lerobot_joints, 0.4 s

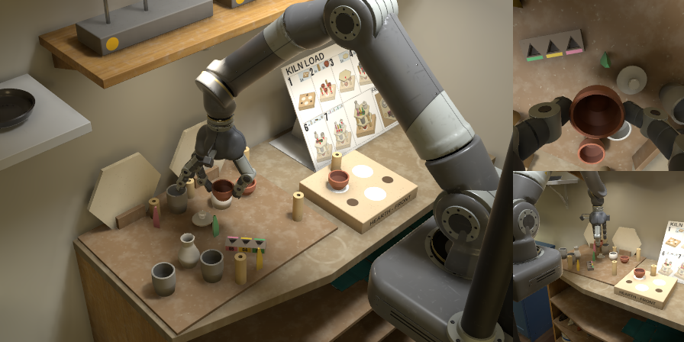R joints -7 38 4 95 -17 54 -31, 636 93 141, 1 0 -100, 88 47 0, 45, tips 0 -37 175, 30 95 176, 0 32 178, -30 94 176. Torso joints 856. Base. Camera -350 921 1163, 58 -55 -60, -69 -73 1
{"j1.pos": -6.6, "j2.pos": 38.4, "j3.pos": 3.6, "j4.pos": 95.4, "j5.pos": -17.4, "j6.pos": 53.6, "j7.pos": -30.8, "grip.pos": 30, "thumb_x.pos": 0.0, "thumb_y.pos": -36.8, "thumb_z.pos": 175.4, "index_x.pos": 30.3, "index_y.pos": 94.5, "index_z.pos": 176.3, "middle_x.pos": 0.0, "middle_y.pos": 31.9, "middle_z.pos": 177.7, "ring_x.pos": -30.3, "ring_y.pos": 93.9, "ring_z.pos": 176.2, "t1.pos": 856.4, "forward.pos": 0.0, "left.pos": 0.0, "turn_left.pos": 0.0}

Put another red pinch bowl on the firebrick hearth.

{"j1.pos": 2.0, "j2.pos": 33.2, "j3.pos": 1.7, "j4.pos": 102.8, "j5.pos": -14.6, "j6.pos": 51.4, "j7.pos": -33.7, "grip.pos": 20, "thumb_x.pos": 0.0, "thumb_y.pos": -28.1, "thumb_z.pos": 173.5, "index_x.pos": 30.3, "index_y.pos": 94.1, "index_z.pos": 175.9, "middle_x.pos": 0.0, "middle_y.pos": 19.9, "middle_z.pos": 175.1, "ring_x.pos": -30.3, "ring_y.pos": 94.0, "ring_z.pos": 176.1, "t1.pos": 856.4, "forward.pos": -0.2, "left.pos": 0.0, "turn_left.pos": 0.0}
